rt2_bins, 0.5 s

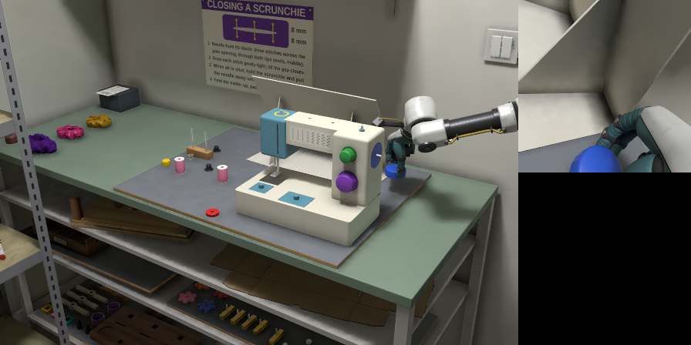R 321 -675 882, 0 0 -100, 18 -98 1, 47, tips 15 15 124, 24 78 125, 6 77 125, -10 40 58, -22 41 52. Base. Camera 546 835 1570, 9 -90 -42, -100 -9 -2

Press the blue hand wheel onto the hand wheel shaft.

0 128 128 129 128 128 128 168 128 128 128 128 128 128 128 128 128 128 129 127 128 128 128 128 128 128
